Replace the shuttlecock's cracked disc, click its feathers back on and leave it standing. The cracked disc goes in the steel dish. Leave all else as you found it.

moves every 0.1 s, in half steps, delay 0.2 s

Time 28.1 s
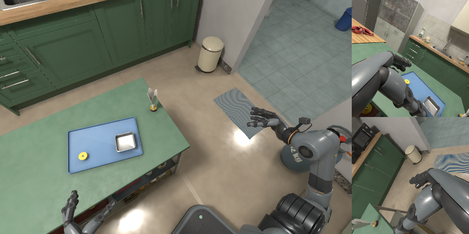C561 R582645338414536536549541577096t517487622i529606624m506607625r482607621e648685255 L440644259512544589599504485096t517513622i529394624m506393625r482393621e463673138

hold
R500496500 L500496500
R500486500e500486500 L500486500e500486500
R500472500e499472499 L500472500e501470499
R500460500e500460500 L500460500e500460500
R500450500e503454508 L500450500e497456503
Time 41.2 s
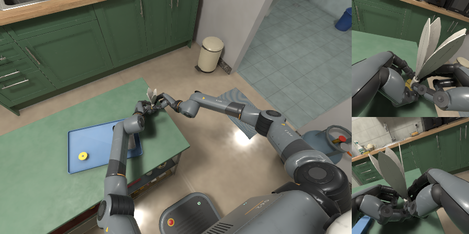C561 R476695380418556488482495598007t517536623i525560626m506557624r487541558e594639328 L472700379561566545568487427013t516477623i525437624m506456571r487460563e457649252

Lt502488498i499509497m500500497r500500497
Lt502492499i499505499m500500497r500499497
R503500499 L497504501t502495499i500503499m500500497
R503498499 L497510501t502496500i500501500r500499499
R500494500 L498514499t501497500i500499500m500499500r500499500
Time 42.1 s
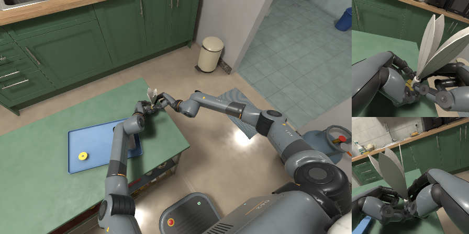C561 R476693380419557488482495598006t515536623i525559626m506558625r486542557e594639328 L472701379561565546568488427015t517479624i525438624m506456566r487459559e458650252

R499486504 L498518499t499494499i500501500
R499488504 L498510499t500492498i500504499m500500499r500500499
R497486503t507528487i498479491m500485492r500501500 L499500497t500493499m500500498r500499498
R497486501 L499494497t500497500i500502500m500500499r500500499
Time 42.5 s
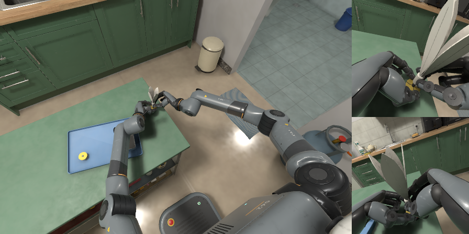C561 R476690380418557488482495598006t515536623i525559626m506558625r486542557e596638328 L472701379561565546568488427014t517477623i525437624m506456568r487458560e458650253

R498486499 L499490497t500503501i500499500m500500501r500500501
Lt499506501i500498500
R500496500 L501496498t500506500i501495500
Lt500503500i501493501m500500504r500501503
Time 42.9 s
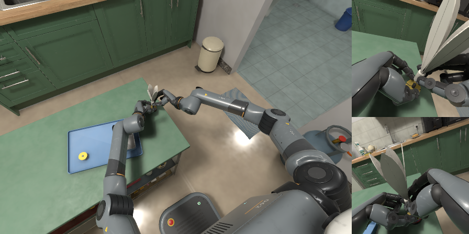C561 R476687380418557488482495598006t515536623i525559626m506557625r486543557e597638328 L472699379561566545568487428012t517475623i525438624m506456567r487458559e457649252

Li501493501m500500505r500501505
Lm500500505r500501505
R500498504500502500500 Lt500505500i501493500m500500504
R500496511500504500500 Li501494500r500500502
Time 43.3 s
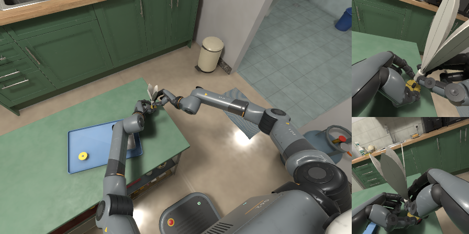C561 R476687380418557488482495598006t515536623i525559626m506557625r486543557e597637328 L472699379561566545568487427019t517479623i526430624m506456571r487459564e456649252

R497496518500506500500t508528487
R497496525500508500500
R498496527500508500500 L500500500499500502500
R499494525500508500500 L502502501499500504500
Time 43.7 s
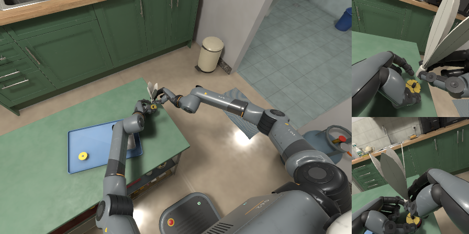C561 R475686384418557491485495599006t516536623i525559626m506557625r486543557e596638328 L472699379561566545568487427027t517484623i526424624m506456574r487459566e456649252

R499492525502510501500 L502504501497500503500
R499494525502510501500 L503506499497500503500
R499496523501508498500 L503510499499500504500
R497496518500506500500 L502512501499500504500
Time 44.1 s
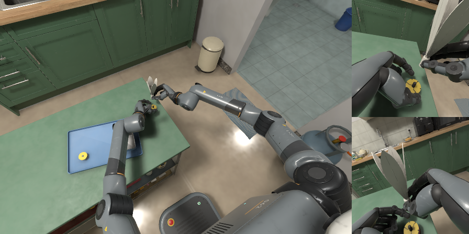C561 R475685389417556496492494599007t517535623i525559626m506557624r486543557e593640327 L472700379559568544568487428027t517484623i526424624m506456574r487459566e456648253

R498498510500504500500 L502510501497500503500
hold
hold
hold
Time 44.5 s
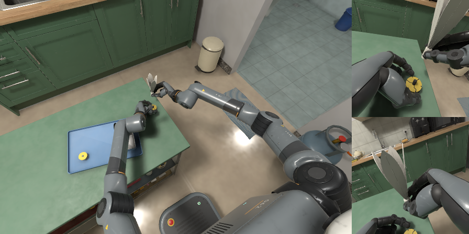C561 R475684393418557499495495600007t517535623i525559626m506557624r486543557e591641327 L473702379558570542568488428027t517484623i526424624m506456574r487459566e457648254

R500498500 Lt500498500i500501500
Lt500494500i500506500
Li499510500
Li500504500
Lt499500500i500499500
Lt500494499i500503499
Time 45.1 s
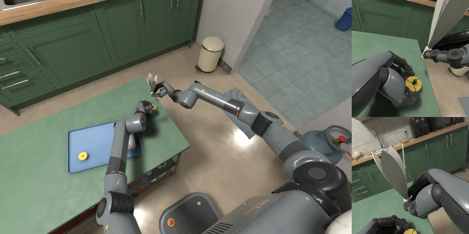C561 R475684393418557499495495600007t517535623i525559626m506557624r486543557e591641327 L473702379558570542568488428021t517480623i526428625m506456574r487459566e457648254

Lt501490498i499509498m500500497r500500497
Rt505529488m500487493 Lt501488498i499512497
Lm500500497
L500494500t502488498i499512497m500500497r500500497
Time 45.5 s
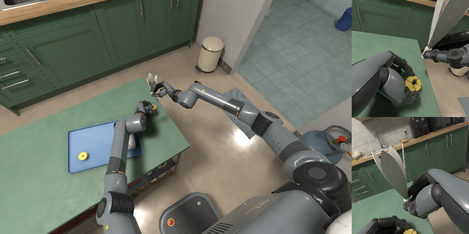C561 R475684393418557499495494600007t517535623i525559626m506557624r486543557e591641327 L473702379558570542568488428019t517478623i526429624m506456573r487459565e457648254

L498490499m500500497
L498484499m500500497r500500497
L500482500m500500497r500500497e497502492
L501478498
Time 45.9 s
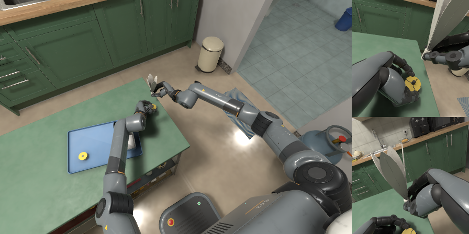C561 R475684393418557499495494600007t517535623i525559626m506557624r486543557e591641327 L473701379558570542568488428018t516478623i526430624m506456569r487459561e456648253

L503478499m500500497r500499497
L500478500
L500482500m500500497
L500488500m500499498r500499499
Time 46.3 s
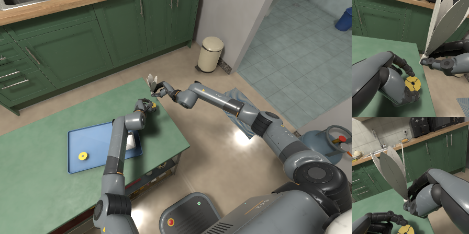C561 R475684393418557499495494600007t517535623i525559626m506557624r486543557e591641327 L473696379557570542568488428018t516478623i526430624m506456566r487459558e455648252

hold
hold
hold
L497492492
L492484482499498504500
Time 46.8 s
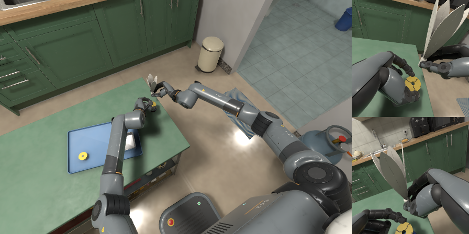C561 R475684393418557499495494600007t517535623i525559626m506557624r486543557e591641327 L473694379558570542568488428019t516478623i526430624m506455564r486458557e454647252

L482472463495496507500
L474462447490492509500
L466466433483488515500
L461476420479486520500e457490451
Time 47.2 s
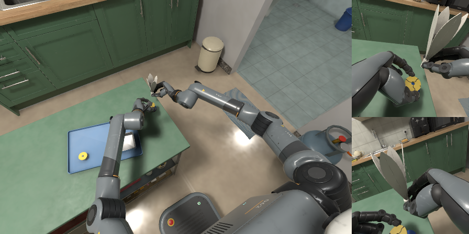C561 R475684393418557499495495600007t517535623i525559626m506557624r486543557e591641327 L470691375555572542570488429019t516478623i526430624m506455563r486458557e450647248

L460488417478484523500e464490456
L461494420476482523500e467486463
L462496423476482523500e471484469
L462500423475482525500
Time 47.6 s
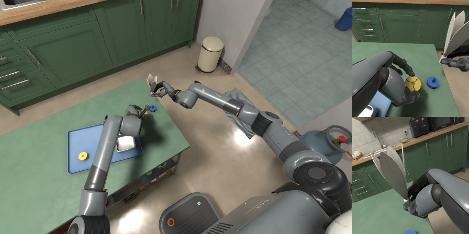C561 R475684393418557499495494600007t517535623i525559626m506557624r486543557e591641327 L462686358540584537579490439019t516478623i526430624m506455563r486458557e441645237

L459504419475482525500
L459506419476482523500e472472474
L463514425480486518500e472466474
L466518435486490514500t504488498
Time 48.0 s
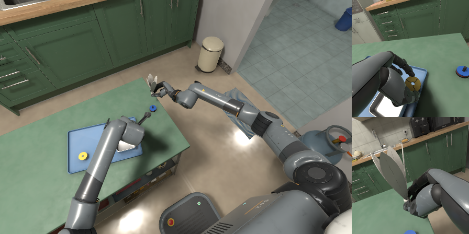C561 R475684393418557499495494600007t517535623i525559626m506557624r486543557e591641327 L452686341519595526588495452019t516478623i526430624m506455563r486458557e435641230

L473518453490494509500
L485512473
L494506487
L500502496497500501500
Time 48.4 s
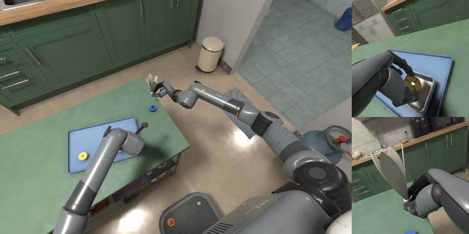C561 R475684393418557499495494600007t517535623i525559626m506557624r486543557e591641327 L445689326508598517592500460019t517478623i526430624m506455563r486458557e430636224

L500500500
hold
hold
L498504506t501487498
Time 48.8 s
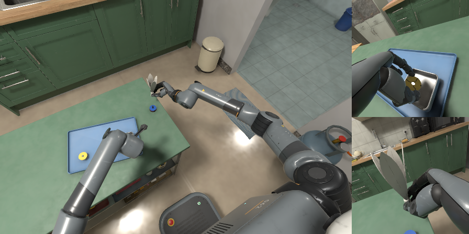C561 R475684393418557499495494600007t517535623i525559626m506557624r486543557e591641327 L444690325507599516592500460019t518478623i526430624m506455563r486458557e430636223

L494508509
L494518509
L496528505
L499532502
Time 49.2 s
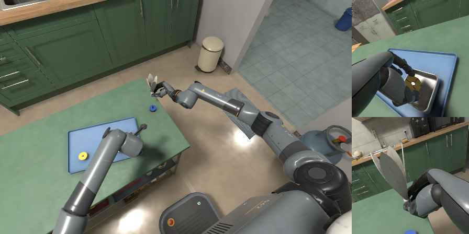C561 R475684393418557499495494600007t517535623i525559626m506557624r486543557e591641327 L443691326507599515592500460019t517478623i526430624m506455563r486458557e430636224

L500530500
L500524500
L500518500t502491498i499509498e499498504
L500508500t501497500i500503500
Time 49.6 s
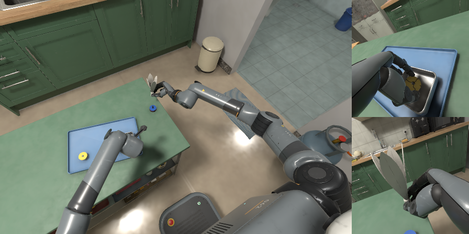C561 R475684393418557499495494600007t517535623i525559626m506557624r486543557e591641327 L443697326507599515592500460019t517478624i526430624m506455563r486458557e431638224

Lt500501500i500499500
Lt500501500i500499500
Lt500502500i500498500
Lt500502500i500498500
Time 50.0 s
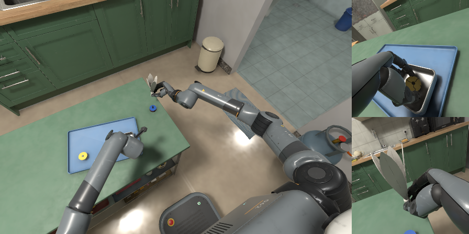C561 R475684393418557499495495600007t517535623i525559626m506557624r486543557e591641327 L443700327507599516592500460020t517479624i526429625m506455563r486458557e431638225

Lt500503500i500498500
Lt500503500m500501502r500501501
Lt500502500i500499500m500501505r500501505
Li500499500m500500506r500502506
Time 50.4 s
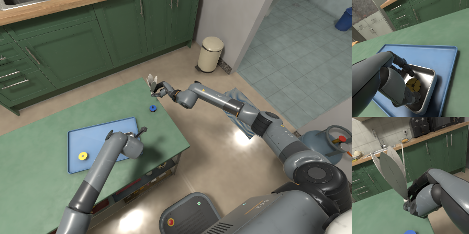C561 R475684393418557499495494600007t517535623i525559626m506557624r486543557e591641327 L443700326507599516592500460024t517481624i526426625m506455563r486458557e431638225

Lm500500506r500502506
Li500499500m500500506r500501505
Lm500501505r500500504
hold
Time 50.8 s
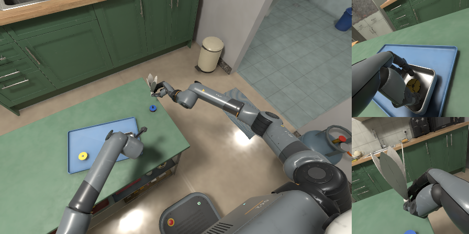C561 R475684393418557499495494600007t517535623i525559626m506557624r486543557e591641327 L443700326507599516592500460026t517483624i526425625m506455569r487460562e431638225

hold
L501490498m500500501
L501476498
L494456498501500498500
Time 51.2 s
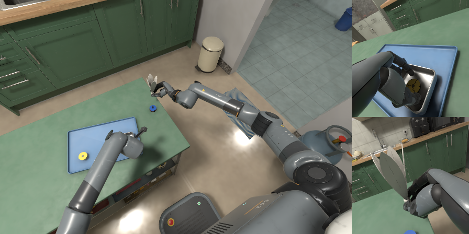C561 R475684393418557499495494600007t517535623i525559626m506557624r486543557e591641327 L443700326507599516592500460026t517483624i526425625m506456574r487460566e431638225

L486444492503498497500t500501500i500498500
L456460474512498492500
L427484456520496487500t500502500i500497500
L414500447524496484500
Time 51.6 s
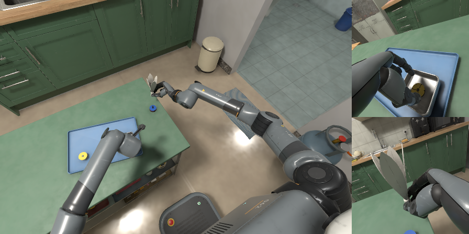C561 R475684393418557499495494600007t517535623i525559626m506557624r486543557e591641327 L442691326508598517592500461026t516483624i526424625m506456575r487460566e429634223

L408506444524496484500t500503500i500498500e490470399
L409510447526496484500e498470407
L411510448526496482500t500503500i500498500e501466421
R504502501 L412510450524496482500i500498500
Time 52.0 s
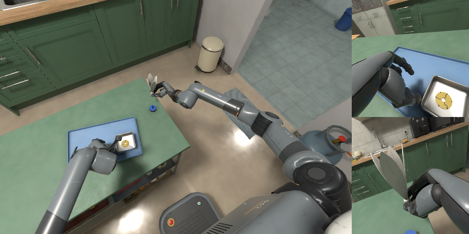C561 R474684393418557499495494600007t517535623i525559626m506557624r486543557e591641327 L424690315517593533593496463029t516485624i526422625m506456575r487460566e425628203

L410510449524496484500t500502500i500498500
L421510456523498485500i500498500
L434508461520498488500t500502500
R500500500 L453504473514496491500
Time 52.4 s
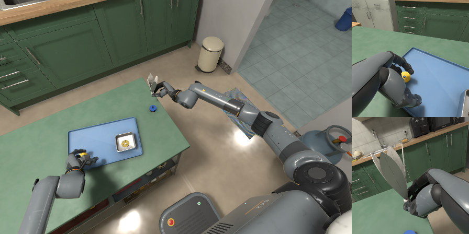C561 R475684393418557499495494600007t517535623i525559626m506557624r486543557e591641327 L405691305527582550593491465033t516488624i527420625m506456575r487460566e425620188

R498500499 L471502482509496495500
L484502492505498498500
hold
hold
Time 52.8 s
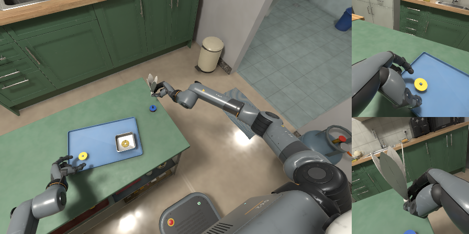C561 R475684393418557499495494600007t517535623i525559626m506557624r486543557e591641327 L394692298531574559593489465035t516490624i527418625m506456575r487460566e426617185

hold
L502502505497500501500t501499500i500501500
L503508514497500503500t501497500i500503500
L503516525494500504500
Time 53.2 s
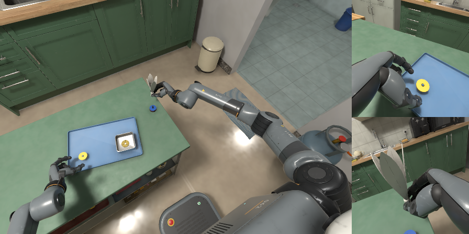C561 R475684393418557499495494600007t517535623i525559626m506557624r486543557e591641327 L393693298531574560593489465035t516490624i527418625m506456575r487460566e426618184

L503522531491500505500t500493500i499507500m500500497r500500498
L505524530494500504500t500497500i500502500m500499500r500500501
L508524524497500503500t500497500i500503500m500500499r500500501
L507520516t499500500i500499500m500500502
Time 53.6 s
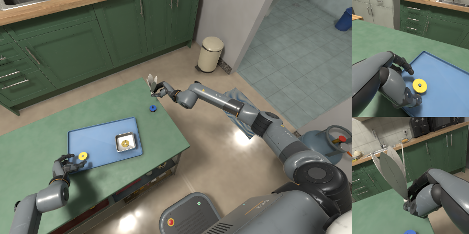C561 R475684393418557499495494600007t517535623i525559626m506557624r486543557e591641327 L394696303529577557593490466031t517486624i526422625m506456574r487460566e426621189

L507514509t500498500i500503500m500500501
L502506505t499500500i500499500m500500501
Lt500501500
Lt500501500
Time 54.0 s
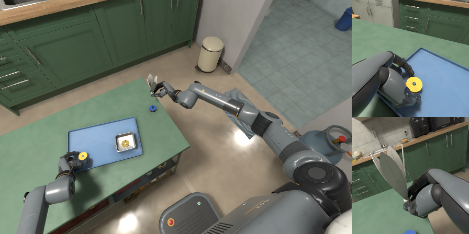C561 R475684393418557499495494600007t517535623i525559626m506557624r486543557e591641327 L395701307528578556593490466027t517484624i526424625m506456575r487460567e426626193

Lt500497500i500503500
Lt500491500i499509500
Lt500497500i500502500
Lt501493499i500505499m500500498r500500498
